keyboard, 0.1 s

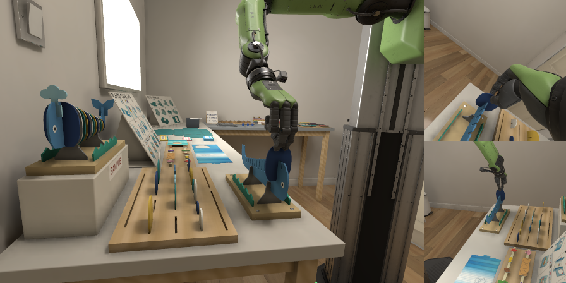R 145 87 471, 3 100 -9, 25 -9 -96, 0, tips 14 41 123, 22 56 125, 3 54 125, -10 40 66. Base. Camera 250, 1 18 98, 100 -3 0

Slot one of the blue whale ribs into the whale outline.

> f3
